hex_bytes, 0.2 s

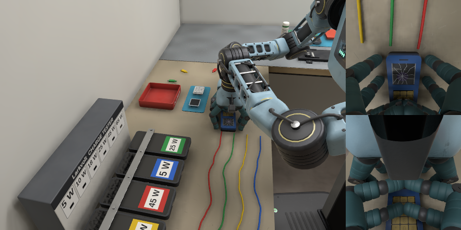R 148 550 704, -13 59 -80, -99 -1 15, 0, tips 19 -5 109, 19 8 109, -19 7 105, -19 -6 105. L 144 561 680, 0 100 0, -99 0 15, 60, tips 19 38 131, 19 -38 131, -19 -38 131, -19 38 131. Base. Camera 577, -4 61 79, 100 6 0

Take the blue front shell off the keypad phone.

800800800800800800FFF80080080080080080080080080080080080080080080080080080089C8007BA80380083C80080083C8008007C4800800800800
